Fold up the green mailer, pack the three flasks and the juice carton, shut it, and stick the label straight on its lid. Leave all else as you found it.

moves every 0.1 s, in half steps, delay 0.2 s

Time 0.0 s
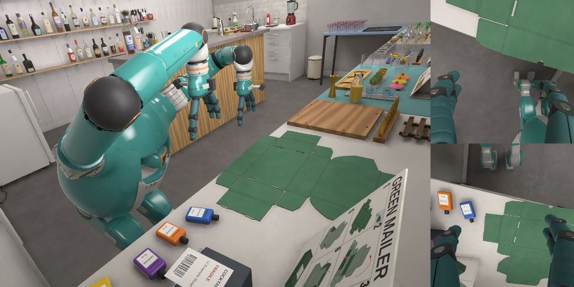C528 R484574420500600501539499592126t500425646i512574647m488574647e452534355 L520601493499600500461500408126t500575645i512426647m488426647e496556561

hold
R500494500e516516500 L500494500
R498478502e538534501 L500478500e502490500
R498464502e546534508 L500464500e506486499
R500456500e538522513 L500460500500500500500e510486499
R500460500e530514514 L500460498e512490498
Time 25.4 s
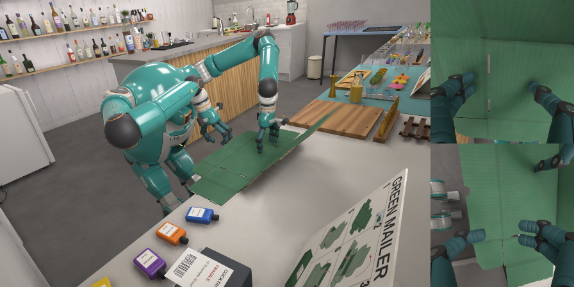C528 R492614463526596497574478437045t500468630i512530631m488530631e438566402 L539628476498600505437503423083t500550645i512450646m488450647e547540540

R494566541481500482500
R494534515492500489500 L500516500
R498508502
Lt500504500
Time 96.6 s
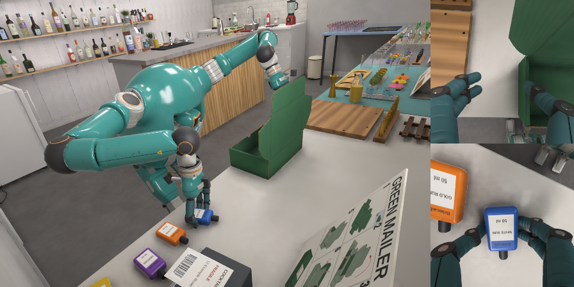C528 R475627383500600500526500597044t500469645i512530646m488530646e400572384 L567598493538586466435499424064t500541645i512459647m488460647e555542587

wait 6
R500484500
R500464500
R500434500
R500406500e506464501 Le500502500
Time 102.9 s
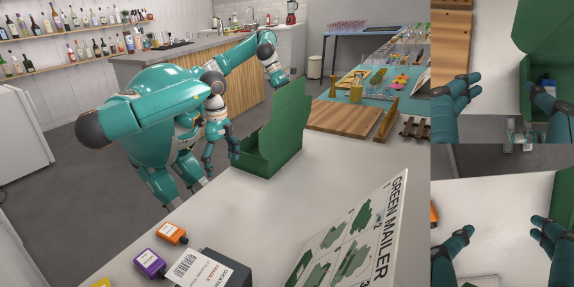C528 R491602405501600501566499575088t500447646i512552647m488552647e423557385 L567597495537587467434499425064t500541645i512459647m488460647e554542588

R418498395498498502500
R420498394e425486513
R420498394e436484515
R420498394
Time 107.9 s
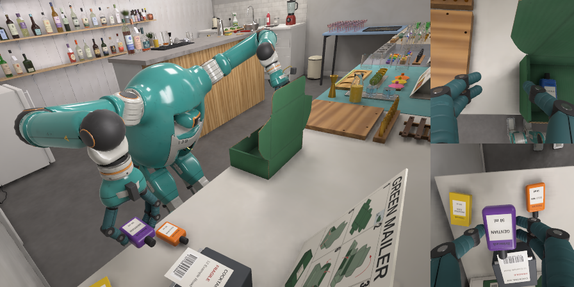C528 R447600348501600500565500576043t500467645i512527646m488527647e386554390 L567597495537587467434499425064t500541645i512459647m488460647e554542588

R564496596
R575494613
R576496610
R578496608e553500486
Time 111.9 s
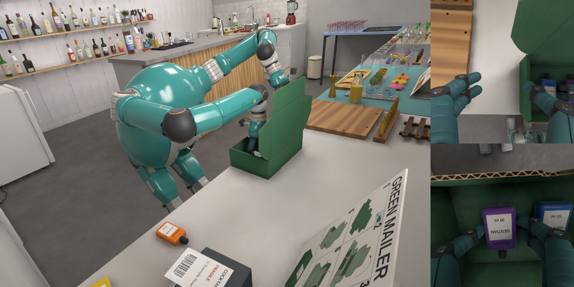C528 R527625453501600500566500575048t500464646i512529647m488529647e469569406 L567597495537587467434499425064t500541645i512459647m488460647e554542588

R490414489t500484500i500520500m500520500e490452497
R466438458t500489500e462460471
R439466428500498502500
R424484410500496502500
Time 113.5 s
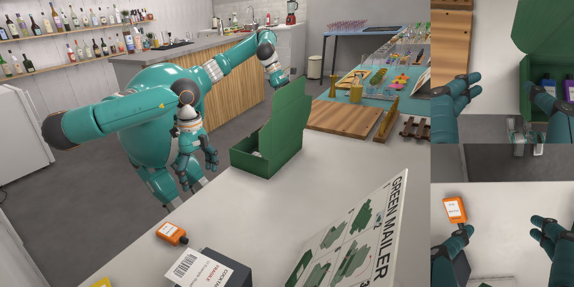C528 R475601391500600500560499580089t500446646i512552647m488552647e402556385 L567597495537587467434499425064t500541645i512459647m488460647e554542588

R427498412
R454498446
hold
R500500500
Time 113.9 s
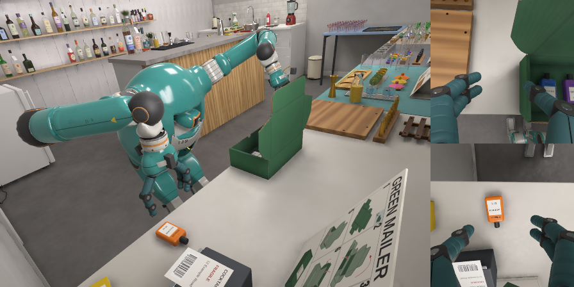C528 R458601371501600501559499581089t500446646i512552647m488552647e387554389 L567597495537587467434499425064t500541645i512459647m488460647e554542588

hold
hold
hold
R500534502500498500500t500510500i500492500m500492500
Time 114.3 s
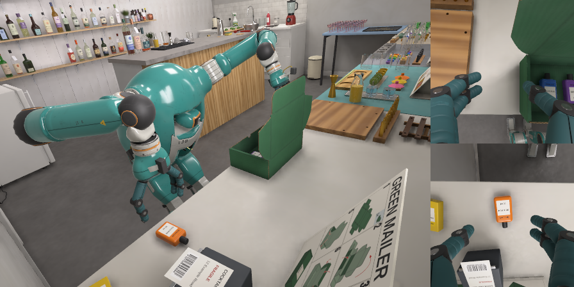C528 R456601369501600500559499581089t500446646i512552647m488552647e386553390 L567597495537587467434499425064t500541645i512459647m488460647e554542588

R499566504500494500500t500514500i500488500m500488500
R499570504i500488500m500488500
R498562502i500488500m500488500
R500556502500498500500i500488500m500488500
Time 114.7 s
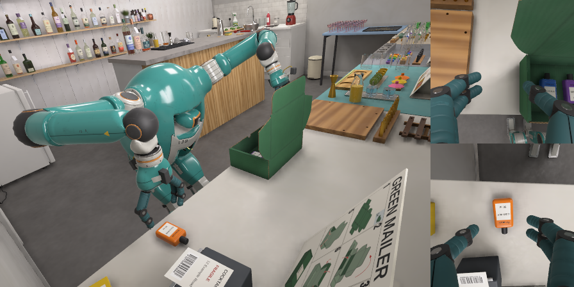C528 R456611369500600500557499582067t500458646i512542647m488542647e385555390 L567597495537587467434499425064t500541645i512459647m488460647e554542588

R500552502t500503500i500488500m500488500
R500550500t500511500i500488500m500488500
R500546500t500512500i500495500m500495500e500500500
R500530500t500512500i500501500m500501500e502498500
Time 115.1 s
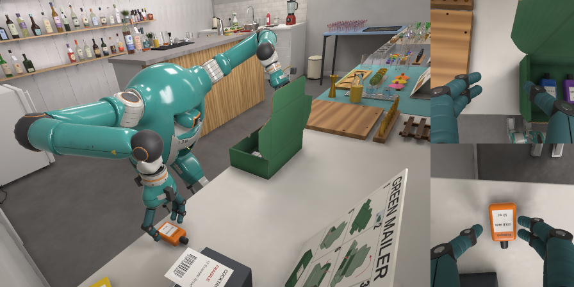C528 R456622369500600500556500583052t500461646i512530647m488530647e385557389 L567597495537587467434499425064t500541645i512459647m488460647e554542588

Rt500502499i500497499m500497499
Rt500503498i500492498m500492498
Rt500505498i500488498m500488498
Rt500507498i500491498m500491498
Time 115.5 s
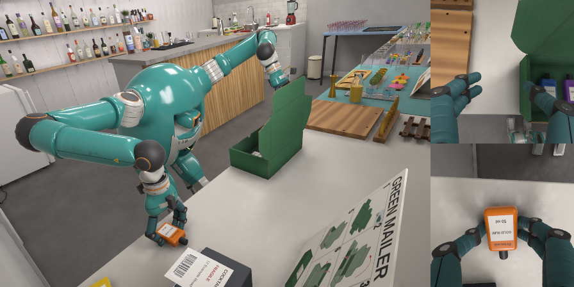C528 R456627369500600500556499583044t500466646i512528647m488528647e385557389 L567597495537587467434499425064t500541645i512459647m488460647e554542588

Rt500509498
Rm500494499
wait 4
R500498500
R500486500
R500468500
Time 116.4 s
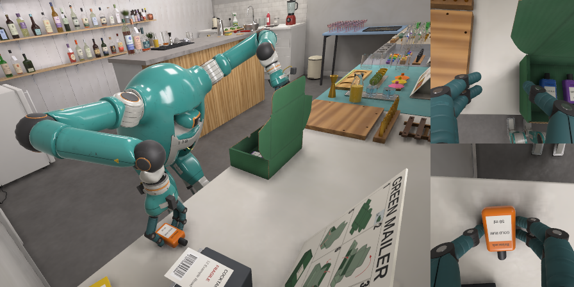C528 R456627369500600500556499583043t500466645i512526646m488526647e385557389 L567597495537587467434499425064t500541645i512459647m488460647e554542588

R500436500
R500408500
R500396500
R500402500
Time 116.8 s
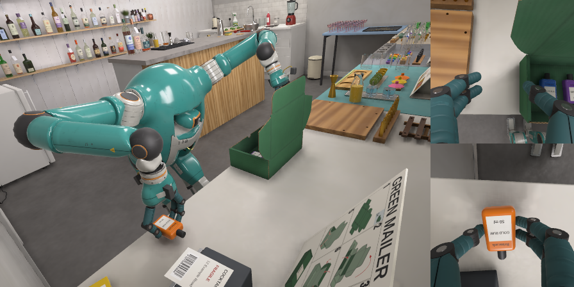C528 R456617369501600500556499583043t500466645i512526646m488527647e385556390 L567597495537587467434499425064t500541645i512459647m488460647e554542588

R500440500
R500480500
hold
hold
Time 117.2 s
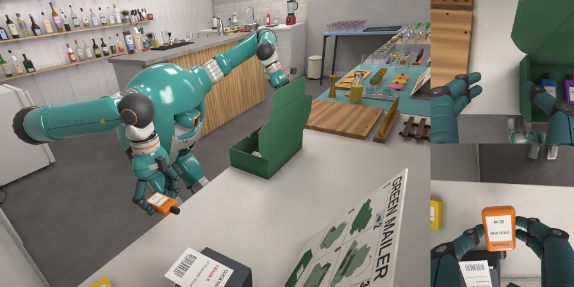C528 R456600370501600500556499583043t500466645i512526646m488527647e385553390 L567597495537587467434499425064t500541645i512459647m488460647e554542588

hold
hold
R502502500
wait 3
R532498542500502500500
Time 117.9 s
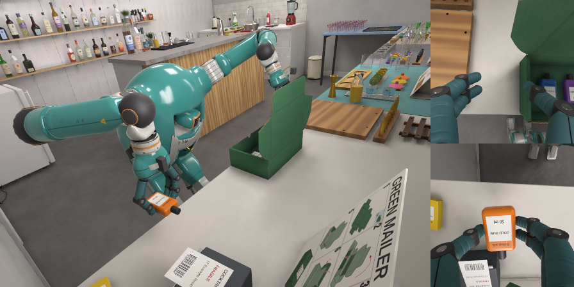C528 R456600370500600501556499583043t500466645i512526646m488527647e385553390 L567597495537587467434499425064t500541645i512459647m488460647e554542588

R567496583500504500500
R579496598500504500500
R579496598e570506482
R578496596500502500500e585500486
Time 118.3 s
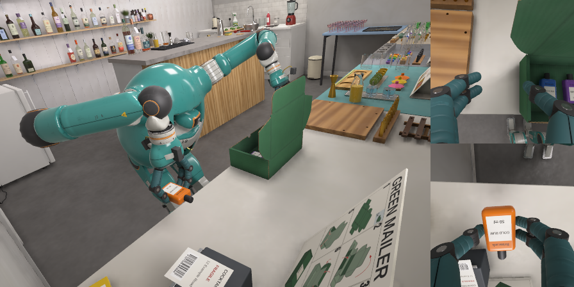C528 R465600381500600500557500582043t500466645i512526646m488527647e390554388 L567597495537587467434499425064t500541645i512459647m488460647e554542588

R580496594500504500500
R582498593502504500500
R582496593502504498500
R582496593
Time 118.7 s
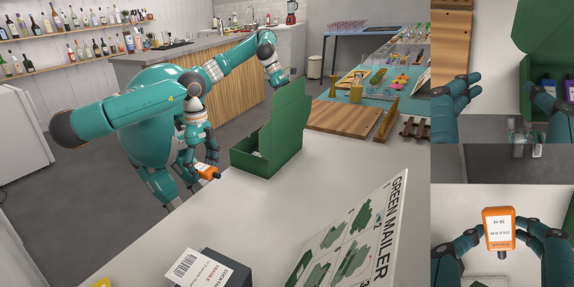C528 R483599402500600500559500580043t500466645i512526646m488527647e409555385 L567597495537587467434499425064t500541645i512459647m488460647e554542588

R580498594500504500500e610496523
R580500594500504500500e608496531
R580502596500504498500e607496541
R578504596e600494548
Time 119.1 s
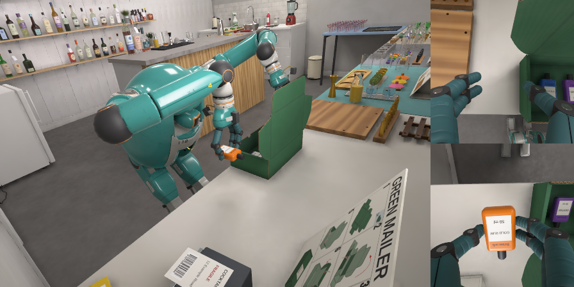C528 R501599423500600500562500579043t500466645i512526646m488527647e434556388 L567597495537587467434499425064t500541645i512459647m488460647e554542588

R578502594500502498500
R580504594500504498500
R582508593
R582510591502504500500
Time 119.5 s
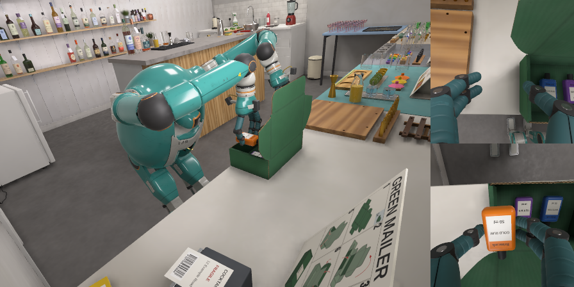C528 R519599444500600500563500577043t500466645i512526646m488527647e457555399 L567597495537587467434499425064t500541645i512459647m488460647e554542588

R579516586
R560538564e552514563
R536562539500500498500e529522536
R516570516
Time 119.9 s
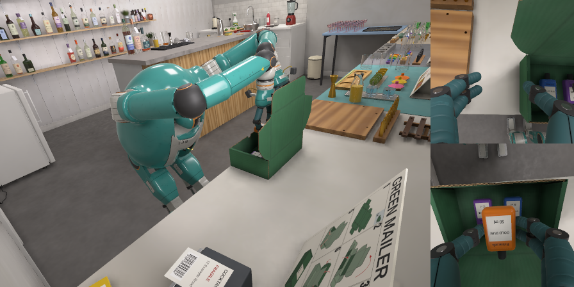C528 R536603464500600500565500576043t500466645i512526646m488527647e477556417 L567597495537587467434499425064t500541645i512459647m488460647e554542588

R505564503
R500550500
R498536500
R498520500
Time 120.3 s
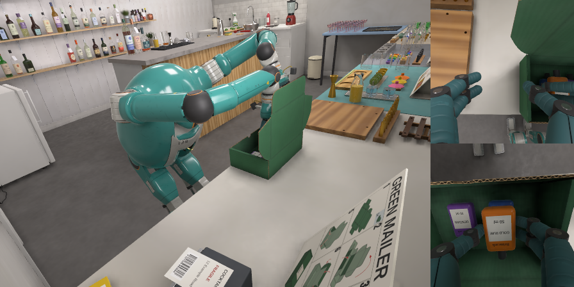C528 R540617467500600500566500575043t500466645i512526646m488527647e481563422 L567597495537587467434499425064t500541645i512459647m488460647e554542588

Rt500509499m500493498
hold
hold
hold
Rt500507499i500495499m500495499
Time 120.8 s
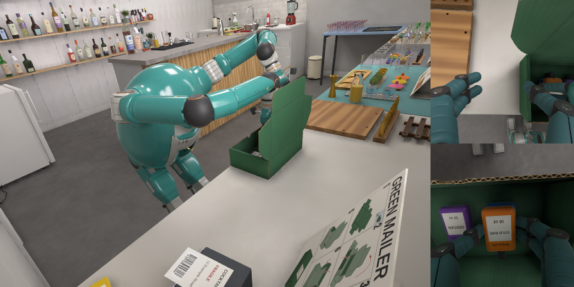C528 R540621467500600500566500576043t500465646i512526646m488526646e481566421 L567597495537587467434499425064t500541645i512459647m488460647e554542588

R502496500t500502500i500498500m500498500
R502492500t500499500i500501500m500501500
R500482500t500498500i500502500m500502500
R498452498t500497500i500503500m500503500
R495424495t500496500i500504500m500504500
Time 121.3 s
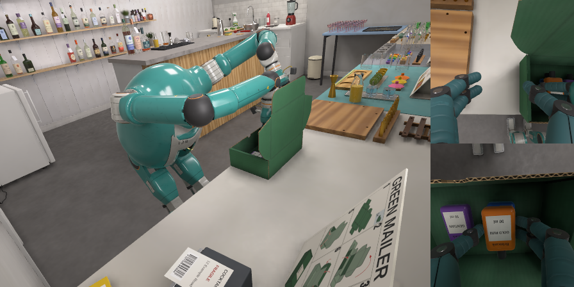C528 R540619467500600500566500576047t500464646i512528647m488528647e481565421 L567597495537587467434499425064t500541645i512459647m488460647e554542588

R478424471500502502500t500491500i500513500m500513500
R456442444498504502500t500495500e461464453
R438468420498504502500t500498500e442478432
R426490406499504504500e428494421
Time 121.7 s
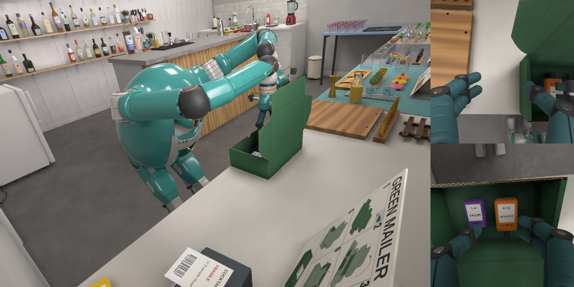C528 R536605463500600500566500575061t500458646i512535647m488535647e479559419 L567597495537587467434499425064t500541645i512459647m488460647e554542588

R421500400497506505500e418500423
R421500398497506505500
R421498400497506505500
R421498400497504505500
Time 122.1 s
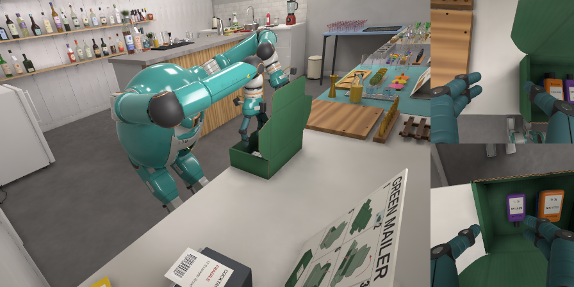C528 R520602442498600498569503572067t500457646i512541647m488541647e463556403 L567597495537587467434499425064t500541645i512459647m488460647e554542588

R421500400497504507500
R421500400499506504500e400498462
R421498400497506505500e399494470
R421498400497504505500e404496479
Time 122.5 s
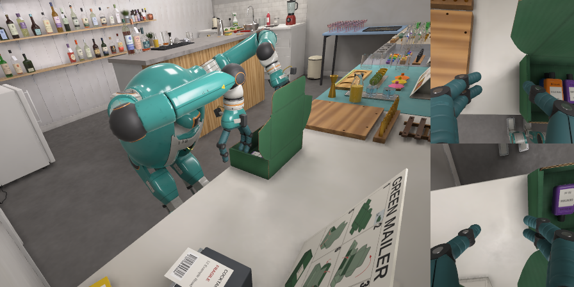C528 R502602420495600496571506570067t500457646i512541647m488541647e442557390 L567597495537587467434499425064t500541645i512459647m488460647e554542588

R421500400497504505500e405494487
R421500400497506505500e406496493
R421498400497506505500e413492500
R421498400497504505500
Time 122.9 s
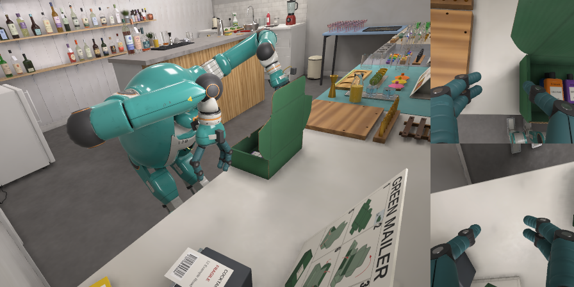C528 R484602397492600495574509567067t500457646i512541647m488541647e419556385 L567597495537587467434499425064t500541645i512459647m488460647e554542588

R421498400496504503500
R421500400496506503500
R421498400495506505500
R421498400495504505500
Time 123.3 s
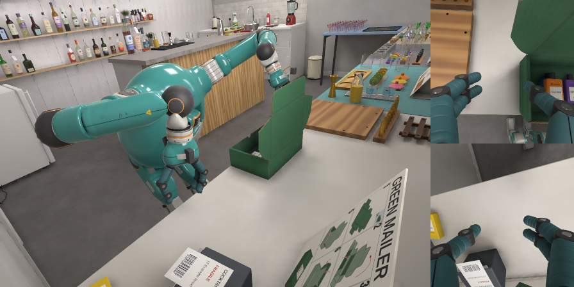C528 R466602375490599493576512564067t500457646i512541647m488541647e401555386 L567597495537587467434499425064t500541645i512459647m488460647e554542588

R423500400497504505500
R421500400497506505500
R421498400494506503500
R421498400494504503500
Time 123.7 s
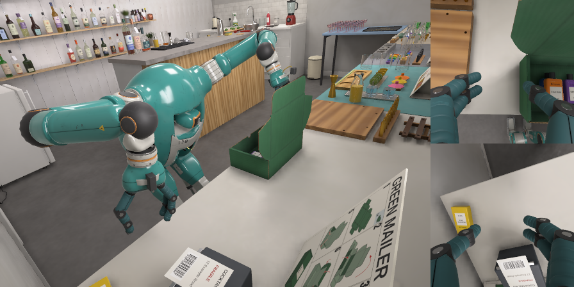C528 R446601350487599491579516560067t500457646i512541647m488541647e389554389 L567597495537587467434499425064t500541645i512459647m488460647e554542588

R421498400496504503500
R426500408497504505500e512500496
R456500444
R489498481
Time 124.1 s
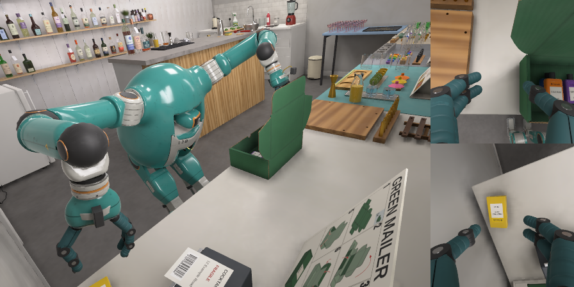C528 R431601331485598490580518557067t500457646i512541647m488541647e388555389 L567597495537587467434499425064t500541645i512459647m488460647e554542588

hold
R502500502498500500500
hold
hold
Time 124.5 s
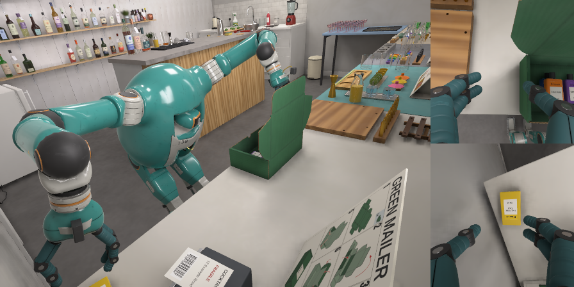C528 R427601326484598489580520556067t500457646i512541647m488541647e389555388 L567597495537587467434499425064t500541645i512459647m488460647e554542588

hold
hold
R502498500
hold
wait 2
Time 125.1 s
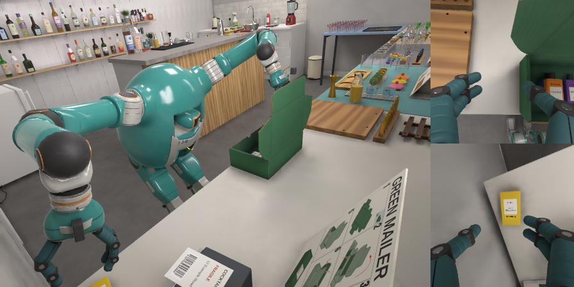C528 R427601326484598488580520556067t500457646i512541647m488541647e389555389 L567597495537587467434499425064t500541645i512459647m488460647e554542588

R498534502500498500500
R499566506500494500500
R497570505500494500500
R498562502
R500556502
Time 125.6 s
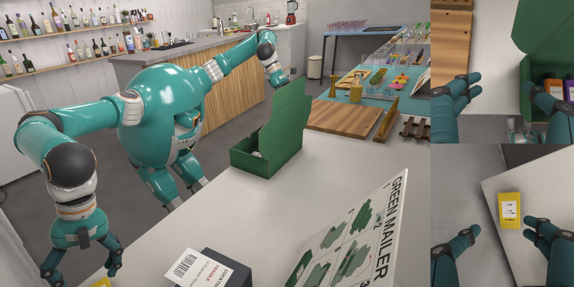C528 R427608326484598488579520558067t500457646i512541647m488541647e387556389 L567597495537587467434499425064t500541645i512459647m488460647e554542588

R500552502
R500550502
R500546500
R500528500
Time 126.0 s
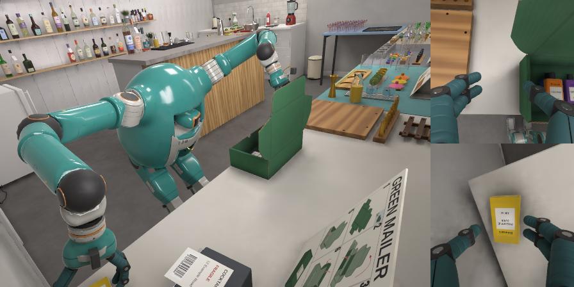C528 R427622327484598488579520558067t500457646i512541647m488541647e387559388 L567597495537587467434499425064t500541645i512459647m488460647e554542588

R498514498
Ri500503501
Rm500503501
Rt500504500i500496501m500496501
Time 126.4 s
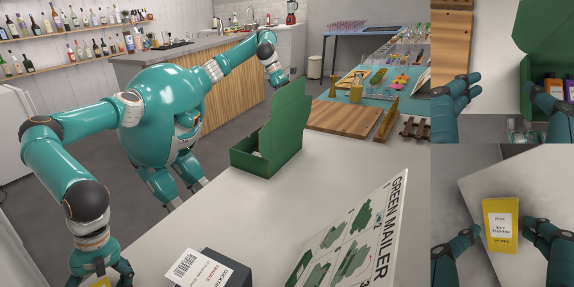C528 R428626327485598488579519558065t500457646i512539646m488539646e387559388 L567597496537587467434499425064t500541645i512459647m488460647e554542588

Rt500512500i500488501m500488501
Rt500512500
Rt500512499i500489500m500489500
Rt500501499i500501500m500501500
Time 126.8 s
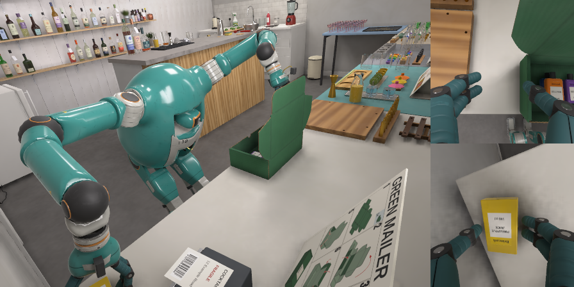C528 R428626327486598488579519559057t500461646i512536646m488536646e387559388 L567597496537587467434499425064t500541645i512459647m488460647e554542588

Rt500504498i500499499m500499499
Rt500508498i500496499m500496499
hold
Rt500509499i500494500m500493500
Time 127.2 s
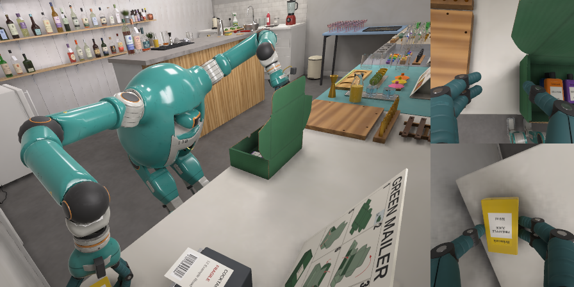C528 R428626327485598488579519559050t500465645i512532646m488532646e387559388 L567597495537587467434499425064t500541645i512459647m488460647e554542588

Ri500493500
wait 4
R496506499
R496494499
R495476497
R500438498
R500404500
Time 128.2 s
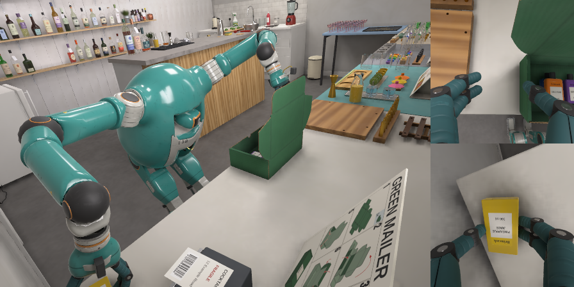C528 R427625327484598488579520559048t500466645i512532647m488532647e386559388 L567597495537587467434499425064t500541645i512459647m488460647e554542588

R500392500
R500400500
R500440500
hold
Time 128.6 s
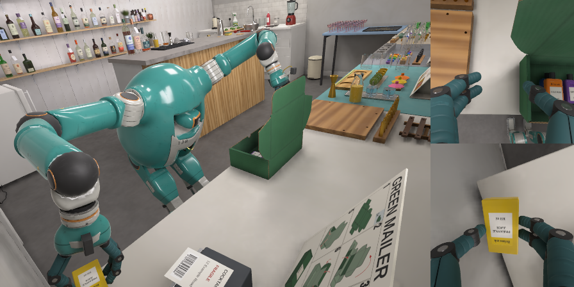C528 R427605327484598487579520559048t500466645i512532647m488532647e387555389 L567597495537587467434499425064t500541645i512459647m488460647e554542588

hold
R500500500
R505498507500498500500
R535498544
